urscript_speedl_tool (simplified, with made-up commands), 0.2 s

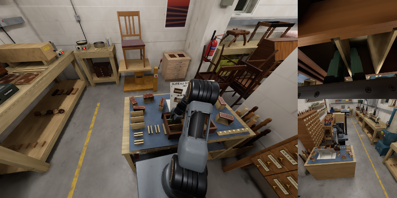R 197 705 470, -28 96 -4, 13 0 -99, 15. Base. Head -11 45. Camera 1562, 0 70 71, 100 0 0

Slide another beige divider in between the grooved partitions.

speedl(in_tool([-0.021, 0.002, -0.072, 0.00, 0.00, 0.00]), a=5)
rq_move(214)
set_base([0.000, 0.000, 0.00])
set_head([0.00, 0.00])
